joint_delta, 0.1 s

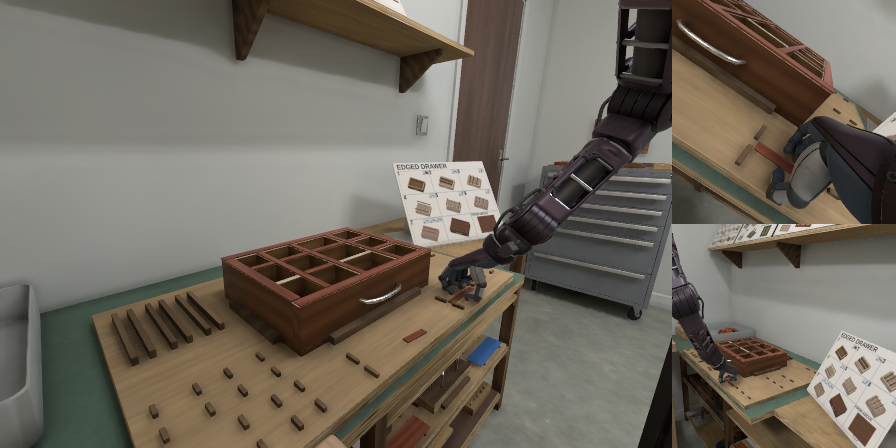R joints -56 21 9 94 -37 -25 112, 86 -386 15, 15 8 -98, 49 -87 0, 13, tips 15 22 90, 15 57 92, 5 36 62, -8 34 56, -17 33 50. Torso joints 853. Base. Camera 473 116 322, -23 -94 -25, -97 24 0

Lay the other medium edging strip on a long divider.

R501500500498500500500496t500505500i500495500m501500500r500500500l500499499 B500500500
